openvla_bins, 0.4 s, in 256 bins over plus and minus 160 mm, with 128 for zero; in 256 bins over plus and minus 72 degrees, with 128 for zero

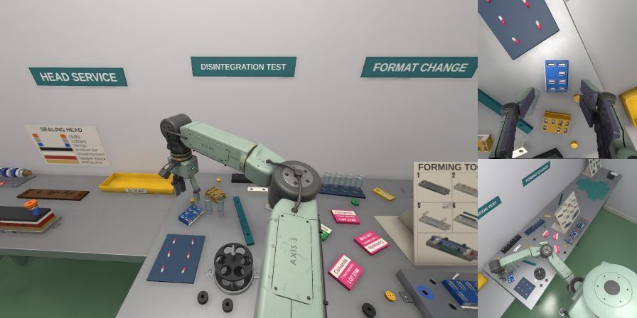R -179 123 664, 0 87 49, -83 -27 48, 72. Base. Camera 539, 0 -87 -49

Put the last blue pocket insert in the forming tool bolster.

128 160 141 128 127 128 152 128 128 128
